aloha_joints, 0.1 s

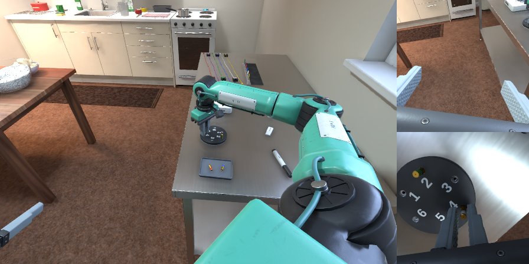R joints 53 70 -55 88 -103 89 -164, 565 -545 42, 0 -1 -100, 2 100 -1, 14. L joints 30 23 -23 133 -132 74 -14, 535 53 233, 58 -72 -38, -82 -50 -29, 110. Torso joints 584. Camera 115 -62 586, 55 -54 -64, -70 -71 0
[0.523, 0.408, -0.403, 2.317, -2.301, 1.285, -0.246, 1.00, 0.928, 1.216, -0.965, 1.544, -1.789, 1.561, -2.861, 0.12, 0.584]

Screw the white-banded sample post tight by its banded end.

[0.523, 0.408, -0.403, 2.317, -2.301, 1.286, -0.245, 1.00, 0.927, 1.219, -0.964, 1.546, -1.786, 1.558, -2.864, 0.13, 0.584]
